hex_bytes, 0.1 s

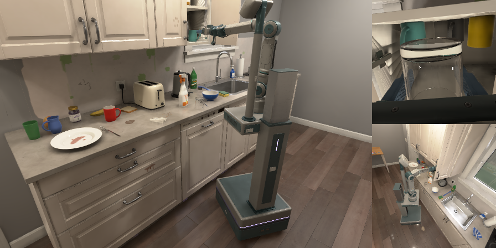R 128 14 1857, -59 1 81, -81 1 -59, 75. Base. Camera 1508, 0 40 91, 100 1 0

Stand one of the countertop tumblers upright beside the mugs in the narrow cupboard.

80D82A8BC800800800684800800800
